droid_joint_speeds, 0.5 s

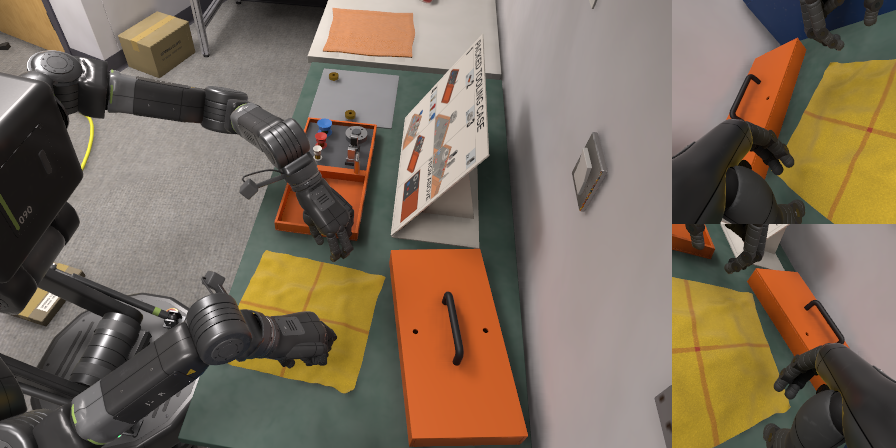R joints 71 35 -49 87 61 -72 0, 620 -162 87, 8 -3 -100, 78 62 5, 34, tips 15 22 124, 23 71 126, 6 71 125, -10 40 66, -21 39 60. L joints 73 24 -54 86 53 -74 10, 619 66 88, 8 3 -100, -79 61 -5, 34, tips 15 -22 124, 24 -71 125, 6 -71 125, -10 -40 66, -21 -39 60. Torso joints 212. Base. Camera 734 -515 862, -11 63 -77, 98 17 0

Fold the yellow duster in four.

[-0.02, 0.00, -0.02, 0.44, -0.45, -0.49, 1.15, 0.65, 0.000, 0.000, 0.000, 0.000, 0.000, 0.000, 0.000, 0.000, 0.000, 0.000, 0.000, 0.000, 0.000, 0.000, 0.000, -0.02, -0.05, -0.01, 0.37, -0.40, -0.58, 1.04, 0.64, 0.000, 0.000, 0.000, 0.000, 0.000, 0.000, 0.000, 0.000, 0.000, 0.000, 0.000, 0.000, 0.000, 0.000, 0.000, 0.000, 0.000, 0.000, 0.000]
